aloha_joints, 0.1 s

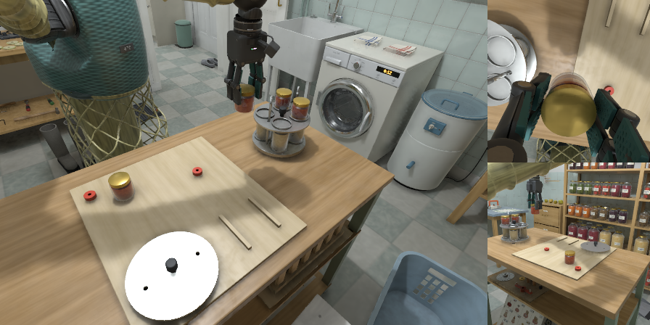R joints 116 29 68 87 113 84 -107, 818 -90 258, -1 0 -100, -35 -94 1, 53. Torso joints 631. Base. Camera 1171 -624 565, -41 64 -65, 82 57 3
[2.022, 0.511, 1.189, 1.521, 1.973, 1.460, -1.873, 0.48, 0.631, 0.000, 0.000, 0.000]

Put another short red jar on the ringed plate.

[2.027, 0.424, 1.215, 1.426, 2.001, 1.482, -1.867, 0.41, 0.631, 0.000, 0.000, 0.000]
